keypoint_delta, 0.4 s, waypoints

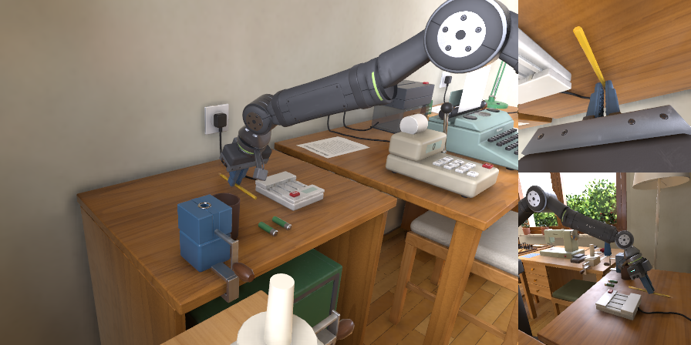R -45 390 896, -28 87 40, -82 0 -58, 6. Camera 1169, 2 38 93, 100 -4 0

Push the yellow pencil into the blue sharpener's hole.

R502399455554529432559529451
